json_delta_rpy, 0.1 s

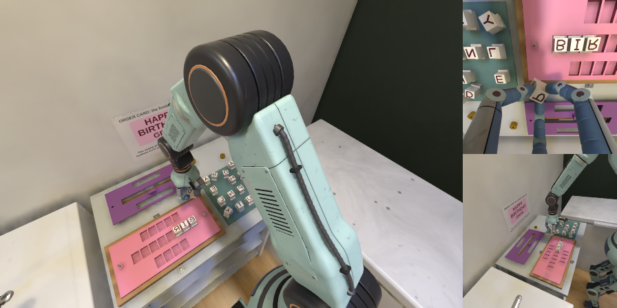R 444 72 920, 1 -1 -100, 51 86 0, 24, tips 0 -20 145, 18 9 146, -18 9 146. Base. Camera 37 165 1544, 56 -39 -73, -57 -82 0

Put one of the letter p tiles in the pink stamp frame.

{"arm": {"position": {"x": -2.9, "y": 26.1, "z": -0.1}, "rotation": {"roll": -0.2, "pitch": -0.3, "yaw": -8.7}, "grip": 0.06}}
